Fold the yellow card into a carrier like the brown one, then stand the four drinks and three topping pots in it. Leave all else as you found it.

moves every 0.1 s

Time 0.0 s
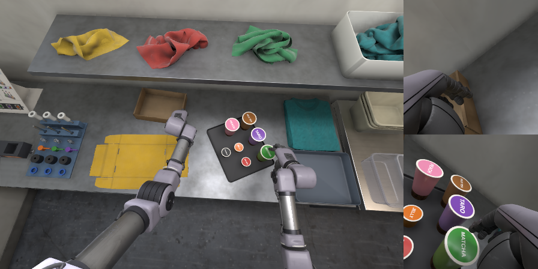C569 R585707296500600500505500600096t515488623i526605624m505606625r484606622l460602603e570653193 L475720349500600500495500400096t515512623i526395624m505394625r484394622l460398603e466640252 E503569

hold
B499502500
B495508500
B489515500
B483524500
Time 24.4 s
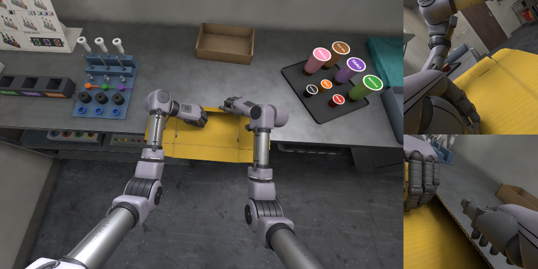C569 R533678341475597503449484585000t565596580i524580605m505584611r486578606l467569591e546646241 L497680330535594498406535503000t517456621i521441625m505441626r488441622l469440609e456640255 E503569

R504488518495506497500
R507479524494509497500i500496500
R510470522494510497500i500499500 Lt486540504
R516459516495508497500i500501501
R517458509497505498500i500503501 Lt487541505
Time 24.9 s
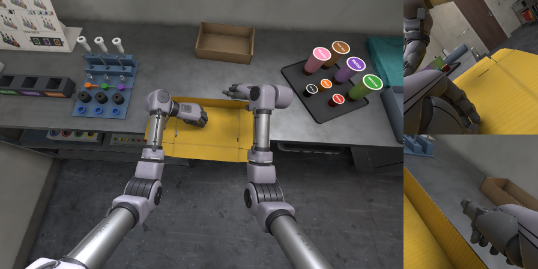C569 R537665351480598497461495592000t565596580i523574604m505584611r486578606l467569591e545638254 L497680330535594499406535503000t516456620i521441625m505441626r488441622l469440609e456640255 E503569

R511475503i501506501
Lt487541504
Ri500504500
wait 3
R500501499 Lt487541504
hold
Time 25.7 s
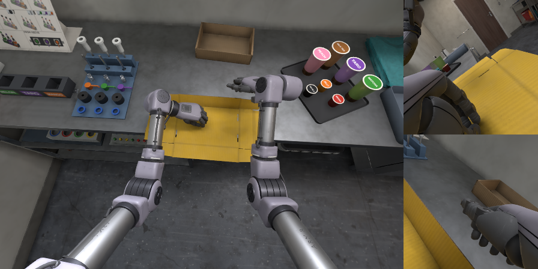C569 R540659352480598496462496592000t565596580i524580605m505584611r486578606l467569591e547636256 L497680330535594499406535503001t516457621i521441625m505441626r488441622l469440609e456640255 E503569

hold
R501501499 Lt488541504
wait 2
Rt505494504i500502504m500501501
Rt512469521i500508514m500504505r500502503l500501502
Rt500437538i501520518m500510509r499510510l499507509
Rt465414540i501518513m500517511r499517513l496522514
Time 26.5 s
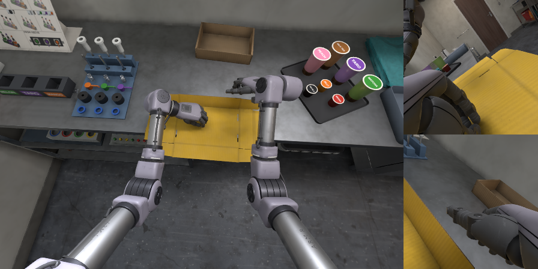C569 R540659352480598496462496592008t575567600i525591620m505589617r486582610l467571595e547636256 L497679330535594499406535503001t516457621i521441625m505441626r488441622l469440609e456640255 E503569

Rt446423525i501513505m500516509r498520511l494529510
Rr499517506l495526500
Rt477476497i500503500m500505501r499510502l498511498
Rt488491497m500502500
R500500498t492500500i500499500m500499500r500499500l500499501
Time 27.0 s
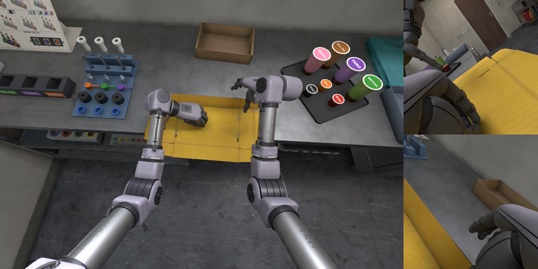C569 R540659352480598496462496592096t520489624i526605624m505606625r484606622l460602603e547636256 L497679330535594499406535503001t516457621i521441625m505441626r488441622l469440609e456640255 E503569

R497499486504496502500t495506501i500496501m500495500r500495500l501496502
R494497469510492503500t498510501i499493501m500491500r501491500l501493503 Lt488541504
R493497456514490504500t500512500i499493499m500489500r501490500l502493503
R493497455515489505500t500511500i500495499m500489501r501489500l501494503
R494498455515489505500t500510500m500489500r501490500l501495502
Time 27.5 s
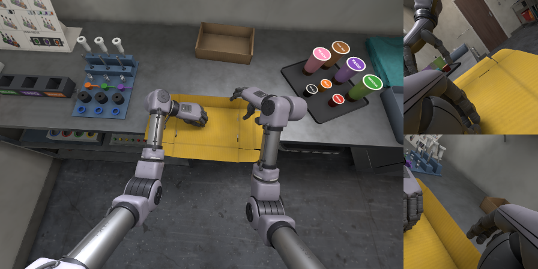C569 R537657337475596511451478585076t515503624i525593626m505594625r485594622l463590609e548646240 L497679330535594499406535503001t517457621i521441625m505441626r488441622l469440609e456640255 E503569

R494499455514489505500t500505500i500496499m500495500r500495500l501495501
R491502452514489505500t500504500i499493500m500495500r500495500
R489505449514489505500t500503500i500501500m500499500
R486508446512490505500t500516499i500496501m500495500r500496500
R484511447509492504500t500501500i500499500m500498500r500499500
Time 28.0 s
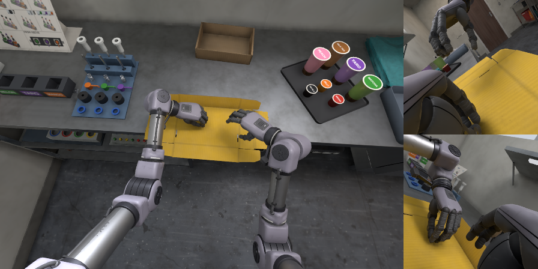C569 R532658314464589528440455566060t515512625i524589626m505586625r486585622l464585610e552655211 L497679330535594499406535503001t517457622i521441625m505441626r488441622l469440609e456640255 E503569

R482513449508493503500t500497500i500498499r500499500
R481514452507494503500i500499499 Lt487540503
R482520456507495504500t500498500i500502500
R484527464507496505500t500499500i500498500
R488536477507497505500t500499500
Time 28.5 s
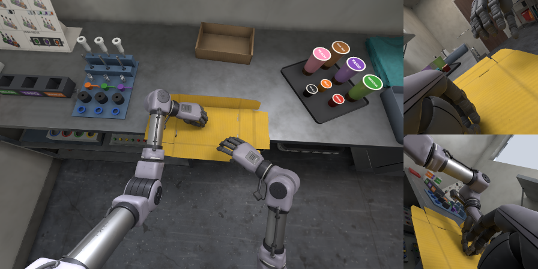C569 R523667291456582536437443553061t515510625i524587626m505584625r486585622l464585610e548653184 L497680330535594498406535503001t516457621i521441625m505441626r488441622l469440609e456640255 E503569

R492541491506498506500
R497533507504499505500
R501520518502500503500i500499500 Lt488541504
R502504522
R502494519 Lt489541504
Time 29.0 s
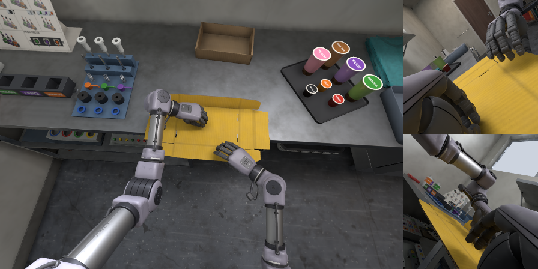C569 R521680293450576541441435548060t515510625i524584625m505584625r486585622l464585610e553653185 L497680330535594499406535503001t516457621i521441625m505441626r488441622l469440609e456640255 E503569

R501484512
R500477508
R500474510498499498500t498504500 Lt492540504
R500474516497497496500t497506500 Lt493540505
R499478522496495494500t497508500 Lt495540505
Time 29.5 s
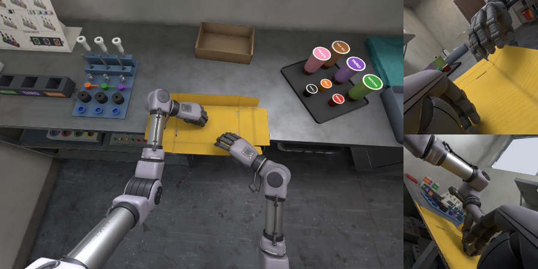C569 R521670301451579538438438549066t517503624i524584625m505584625r486585622l464585610e551655193 L497679331535594500406535503002t512458621i521441625m505441626r488441622l469440609e456640255 E503569

R498484526495492493500t496510500 Lt496540505
R499491528496491493500t496511500 Lt497540503
R499496529497491495500t496512500 Lt499539503
R500504527498493497500t495511500 Lt500538503
R501509525500495499500t494510500 Lt501537504
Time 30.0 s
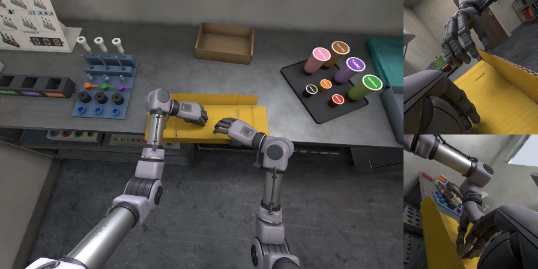C569 R521667313455585526427448544060t518509624i524584625m505584625r486585622l464585610e551654214 L497679331535594500406535503003t512459622i521441625m505441626r488441622l469440609e456640255 E503569

R501509517 Lt502537504
R500505507501499500500t493507500 Lt503537504
R499502501t492505499 Lt503537504
hold
Rt493502499 Lt504537505
Rt493502500 Lt504538505
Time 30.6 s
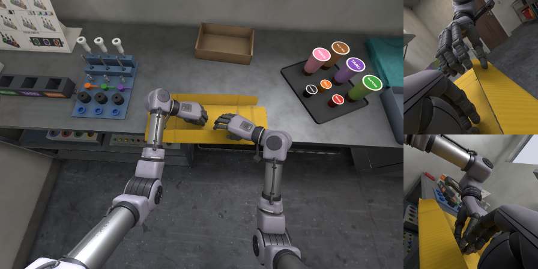C569 R521669318455585525426448542056t516513624i524584625m505584625r486585622l464585610e552654219 L497679332535594500406535503003t514460622i521441625m505441626r488441622l469440609e456640255 E503569

Rt493501500
Rt492500500 Lt504539504
Rt492499499 Lt504539504
Lt505539504
Rt492498499
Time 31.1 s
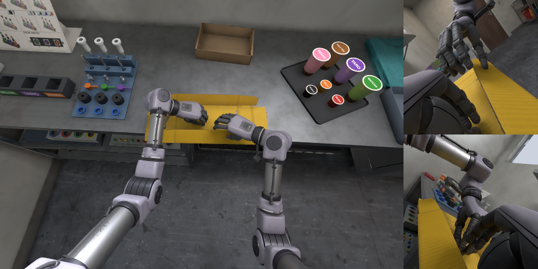C569 R521668318455585525426448542057t515513624i524584625m505584625r486585622l464585610e552654219 L497679332535594501406535503004t515460623i521441625m505441626r488441622l469440609e456640255 E503569

hold
Rt493497500 Lt505539503
Rt493497500 Lt505538503
Rt493496500
L496519489
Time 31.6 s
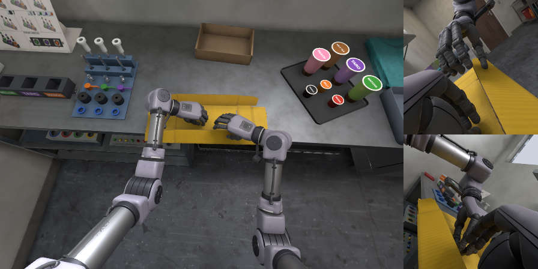C569 R521668318454585526426448542057t515512624i524584625m505584625r486585622l464585610e552654219 L497679332535594501406535503004t515460622i521441625m505441626r488441622l469440609e456640255 E503569

R499499489501501500500t493495499 Lt505538504
R499494476501503501500
R502489467502505502500t495495499 Lt505539504
R507486466502507504500t498496500
R516480473502503504500t500498500 Lt504538504
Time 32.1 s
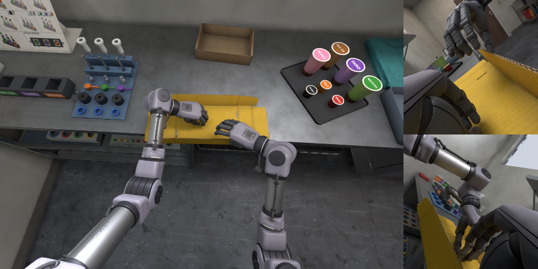C569 R523663309454583531431445546063t509507624i524584625m505584625r486585622l464585610e552655206 L497679332535594501406535503005t516461622i521441625m505441626r488441622l469440609e457640255 E503569

R524475481501496502500t504501501
R528482487500489501500t506503501
R526495487499484501500 Lt504537505
R524505485499482501500t503502500
R523506484500482501500 Lt503536504
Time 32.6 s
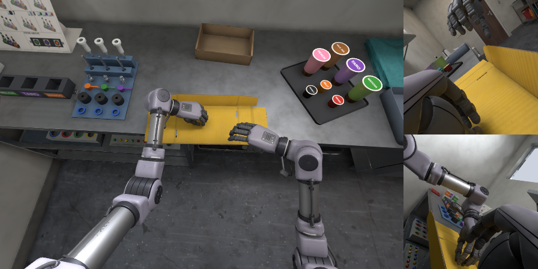C569 R535657302447582522424443532061t515509625i524584625m505584625r486585622l464585610e582651207 L497679332535594501406535503004t517460624i521441625m505441626r488441622l469440609e456640255 E503569

R523506485500482501500 Lt502538503
R523506485500482501500 Lt502538502
R516504489499488501500 Lt502537503
Lt501536503
R499502495499499500500 Lt501534503
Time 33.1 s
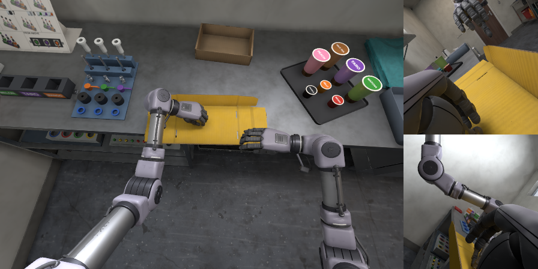C569 R544658297443581510420442513060t515509624i524584625m505584625r486585622l464585610e595644212 L497679332535594500406535503004t517461623i521441625m505441626r488441622l469440609e456640255 E503569

hold
Lt501534503
Lt501534504
R500501496
R499502494 Lt501534505
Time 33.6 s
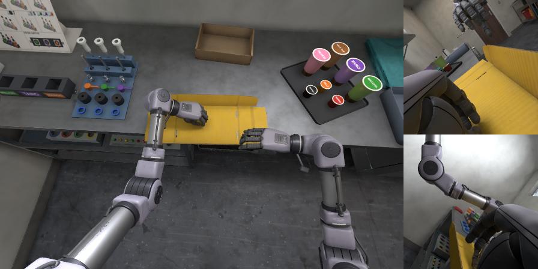C569 R544658297443581510420442513060t515509624i524584625m505584625r486585622l464585610e595644212 L497679332535594500406535503004t516460622i521441625m505441626r488441622l469440609e456640255 E503569

Lt501535505
hold
R500501496 Lt501536505
hold
R500502496 Lt501537504
R501512501500498500500
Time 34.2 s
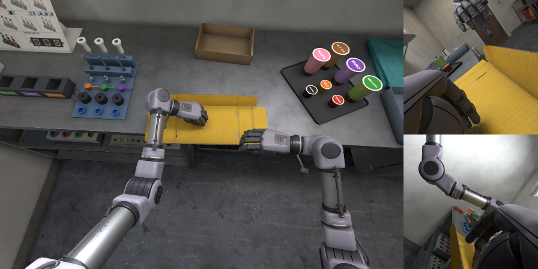C569 R544658296443581510420442513060t515509624i524584625m505584625r486585622l464585610e595644211 L497679332535594500406535503004t516460623i521441625m505441626r488441622l469440609e456640255 E503569

R503525507500497500500 Lt501538503
R504530513500496500500
R505528516500496500500
R506514521
R505501524 Lt501538504
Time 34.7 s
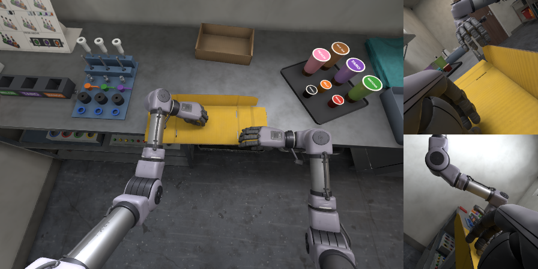C569 R546669303442581507419441508060t515509624i524584625m505584625r486585622l464585610e588646222 L497679332535594500406535503004t516461622i521441625m505441626r488441622l469440609e457640255 E503569

R500493526
R494491525
R487491523t499500500 Lt501537505
R482493520
R475495516 Lt501536504
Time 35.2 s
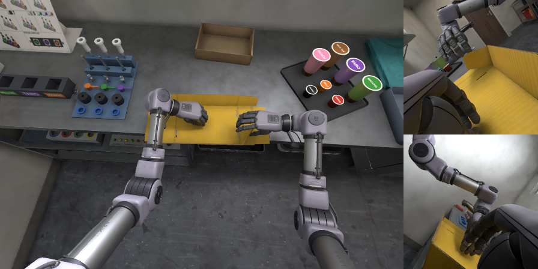C569 R544665317442581507419442508061t516509625i524584625m505584625r486585622l464585610e580644236 L497679332535594500406535503004t516460623i521441625m505441626r488441622l469440609e456640255 E503569

R472496511t498501500 Lt501538503
R470499505
R470501500 Lt500538503
R478502496 Lt500537503
Lt500536503
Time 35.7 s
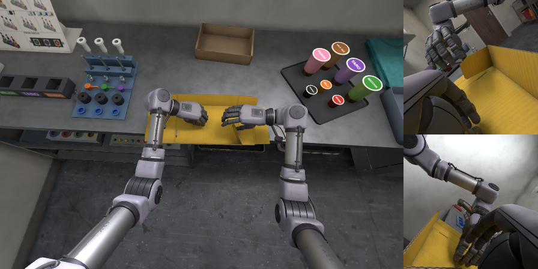C569 R528664323442581507419442508061t514509624i524584625m505584625r486585622l464585610e568645240 L497679332535594500406535503004t516460623i521441625m505441626r488441622l469440609e457640255 E503569

Rt500502500
hold
Rt501502500
R504501496
R519500494
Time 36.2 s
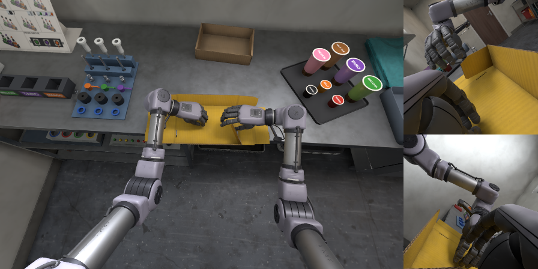C569 R529664322442581507419442508060t514510624i524584625m505584625r486585622l464585610e568645240 L497679332535594500406535503004t516460622i521441625m505441626r488441622l469440609e456640255 E503569

R533499495 Lt501537504
R539496499499503500500t501500500
R533492508499508500500 Lt501538504
R522490524499512500500t500499500
R511489539500515500500
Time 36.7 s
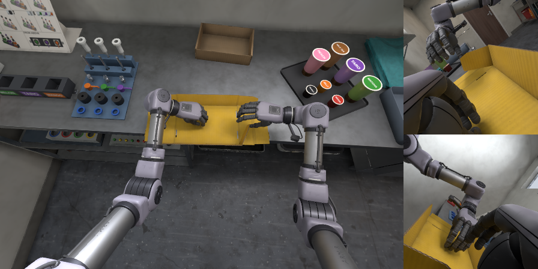C569 R545660327443581512420442516059t515510624i524584625m505584625r486585622l464585610e581641241 L497679332535594500406535503005t515461622i521441625m505441626r488441622l469440609e456640255 E503569

R505489548500516500500
R505490548500516500500
R505491546500516500500 Lt501537505
R504493547500516500500 Lt501536505
R502498548500516499500
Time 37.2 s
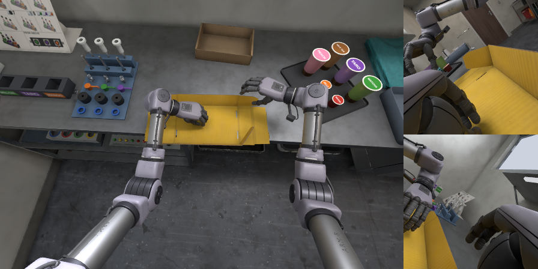C569 R548655354448581526428442538060t515509624i524584625m505584625r486585622l464585610e577634255 L497679332535594500406535503004t516460623i521441625m505441626r488441622l469440609e457640255 E503569

R501507546501514499500
R498520537501510499500 Lt501538503
R497531524500507499500
R498538509
R500536494500501500500
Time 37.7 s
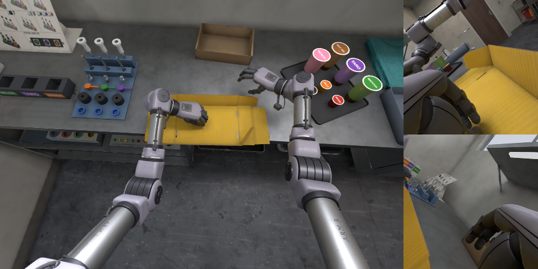C569 R548662372453581534435442548060t515509624i524584625m505584625r486585622l464585610e571622268 L497679332535594500406535503004t516460623i521441625m505441626r488441622l469440609e457640255 E503569

R502520478500498500500
R502504468500495499500
R497496463500491499500
R490494465500488500500
R483494469499487501500
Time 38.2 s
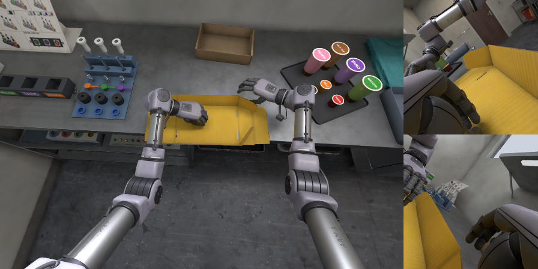C569 R547667359450581530429442540060t515509624i524584625m505584625r486585622l464585610e573632258 L497679332535594500406535503004t516460623i521441625m505441626r488441622l469440609e456640255 E503569

R478495472499487501500
R473497477499488500500 Lt500537504
R469498482499489500500t501500500
R467500490499493501500t502500500
R470501495500496501500 Lt500537503
